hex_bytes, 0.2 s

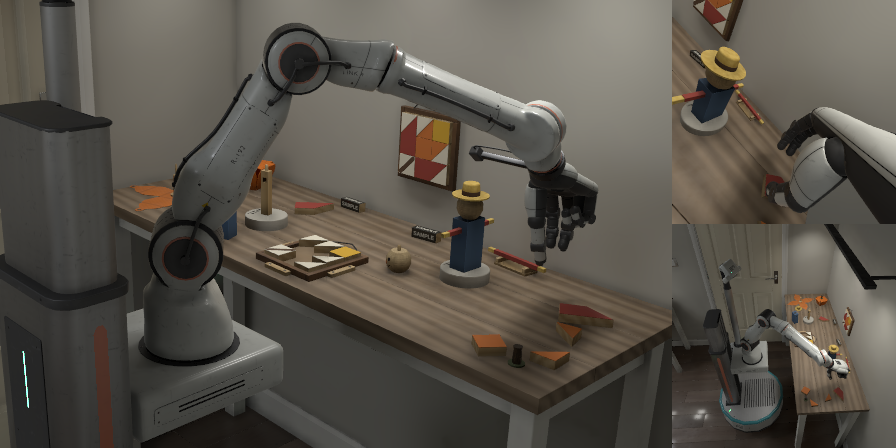R 415 563 1583, 8 100 2, 55 -7 83, 62, tips 21 25 176, 33 108 178, 9 108 178, -14 57 94, -30 55 85. Base. Camera 1499, 1 32 95, 100 -3 0

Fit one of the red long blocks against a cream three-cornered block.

69F8409188518565F38C2800800800800800800800800800800800800800800800800800800
